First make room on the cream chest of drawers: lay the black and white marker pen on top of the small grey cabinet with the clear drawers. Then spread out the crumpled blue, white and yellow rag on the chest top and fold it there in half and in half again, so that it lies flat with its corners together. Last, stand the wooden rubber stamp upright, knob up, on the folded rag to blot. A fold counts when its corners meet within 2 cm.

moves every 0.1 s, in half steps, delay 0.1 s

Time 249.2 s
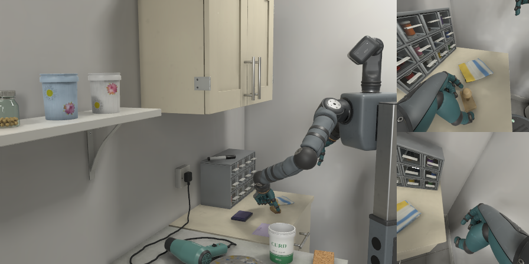C508 R643606738484598492454500589020t515523624i515571626m506543575r490540566l479539560e728566737 L583643684548587513525500403043t515493624i515414626m506456575r490460566l479461559e595571605

L507510501
L504502500
hold
hold
Lt500497500i500502500
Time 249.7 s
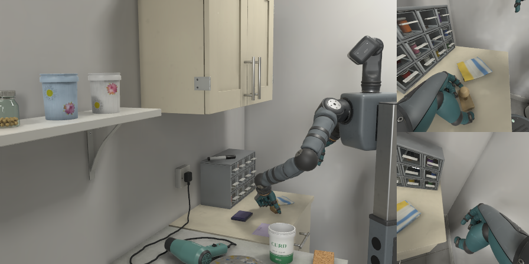C508 R643606738484598492454500589020t515523624i515571626m506543575r490540566l479539560e728566737 L584644684548587513525500403043t515493624i515414626m506456575r490460566l479461559e596573605

Lt500491500i500507500
Lt500488500i500511500
Lt500490500i500511500
Lt500495500i500505500m500500499r500500499
Lt501487498i501513498m500500497r500500497l500499498
Lt502478496i502521496l501500497
Li503522496m500500497r500500497
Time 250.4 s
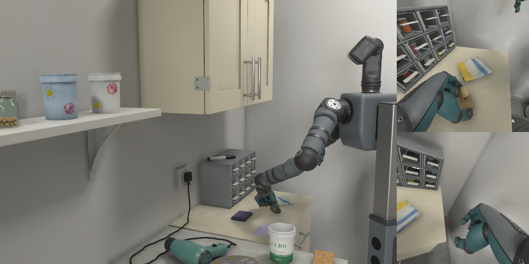C508 R643606738484598492454500589020t515523624i515571626m506543575r490540566l479539560e728566737 L584644684548587513525500403032t515485625i515420626m506456573r490460566l479461559e596573605

Lt502476495i503524495m500500497r500500497l501500497
Lm500500497r500500497
Lm500500497r500500497l500500498
Lm501500497r500500497l500500498
